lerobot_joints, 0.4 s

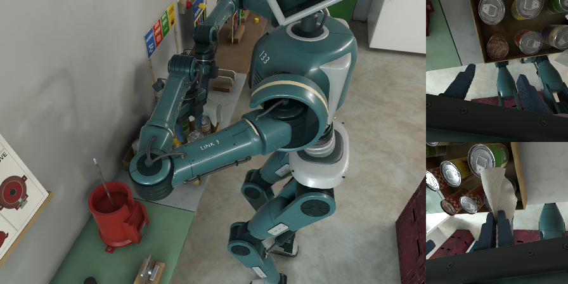R joints 86 47 -91 130 -89 66 -92, 325 -63 956, -4 40 -92, -11 -91 -39, 5. L joints 84 43 -75 133 -86 101 -115, 312 133 999, 0 1 -100, -41 -91 -1, 68. Torso joints 394. Base. Camera 50 829 1692, 19 -68 -71, -97 -24 -3
{"right_j1.pos": 86.3, "right_j2.pos": 46.5, "right_j3.pos": -90.9, "right_j4.pos": 129.6, "right_j5.pos": -88.8, "right_j6.pos": 66.1, "right_j7.pos": -92.1, "right_grip.pos": 5, "left_j1.pos": 84.2, "left_j2.pos": 42.9, "left_j3.pos": -75.4, "left_j4.pos": 132.7, "left_j5.pos": -86.1, "left_j6.pos": 101.1, "left_j7.pos": -114.5, "left_grip.pos": 62, "t1.pos": 394.4, "forward.pos": 0.0, "left.pos": 0.0, "turn_left.pos": 0.0}

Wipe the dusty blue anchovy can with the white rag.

{"right_j1.pos": 65.7, "right_j2.pos": 74.1, "right_j3.pos": -81.1, "right_j4.pos": 126.4, "right_j5.pos": -56.4, "right_j6.pos": 41.8, "right_j7.pos": -132.1, "right_grip.pos": 6, "left_j1.pos": 81.7, "left_j2.pos": 21.3, "left_j3.pos": -82.5, "left_j4.pos": 121.1, "left_j5.pos": -94.8, "left_j6.pos": 98.2, "left_j7.pos": -132.5, "left_grip.pos": 62, "t1.pos": 394.2, "forward.pos": 0.0, "left.pos": 0.0, "turn_left.pos": 0.0}
